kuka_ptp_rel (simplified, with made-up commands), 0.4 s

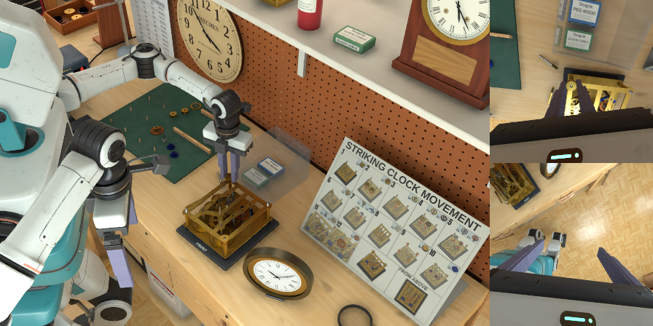R joints 159 54 -114 108 -43 110 -126, 301 -265 412, 0 0 -100, 0 -100 0, 128. L joints 87 38 -88 89 -92 90 -73, 511 200 103, 0 0 -100, 84 -55 0, 23. Torso joints 350. Base. Camera 465 -866 1199, 6 71 -70, 100 -10 -1

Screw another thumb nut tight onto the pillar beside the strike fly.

L: GRIP(38.4)
